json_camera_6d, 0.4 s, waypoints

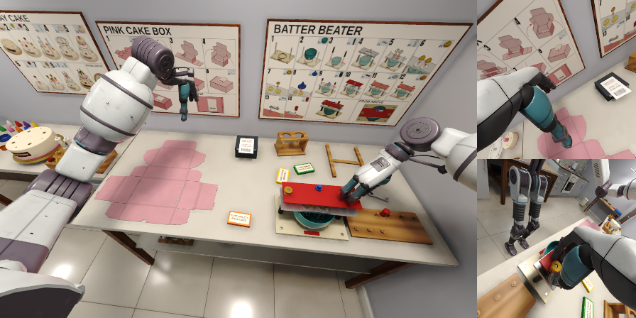R 414 125 647, 0 68 73, -95 23 -21, 37, tips 21 29 153, 34 87 154, 9 86 154. L -199 -212 747, 0 68 73, -12 72 -68, 119, tips 21 13 152, 30 -130 154, 6 -130 154. Base. Camera 749, 0 -68 -73
{"right": {"position": [0.414, 0.125, 0.647], "rotation": [0.310, 0.695, -0.648, -0.951, 0.230, -0.208], "gripper": 0.037, "thumb": [0.021, 0.029, 0.153], "index": [0.034, 0.087, 0.154], "middle": [0.009, 0.086, 0.154]}, "left": {"position": [-0.199, -0.212, 0.747], "rotation": [0.993, 0.087, -0.082, -0.119, 0.724, -0.679], "gripper": 0.119, "thumb": [0.021, 0.013, 0.152], "index": [0.030, -0.130, 0.154], "middle": [0.006, -0.130, 0.154]}, "base": [0.000, 0.000, 0.000]}

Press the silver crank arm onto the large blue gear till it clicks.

{"right": {"position": [0.414, 0.111, 0.632], "rotation": [0.310, 0.695, -0.648, -0.951, 0.230, -0.208], "gripper": 0.035, "thumb": [0.021, 0.030, 0.153], "index": [0.034, 0.086, 0.154], "middle": [0.009, 0.086, 0.154]}, "left": {"position": [-0.199, -0.212, 0.748], "rotation": [0.993, 0.087, -0.082, -0.119, 0.725, -0.679], "gripper": 0.119, "thumb": [0.021, 0.013, 0.152], "index": [0.030, -0.130, 0.154], "middle": [0.006, -0.130, 0.154]}, "base": [0.000, 0.000, 0.000]}
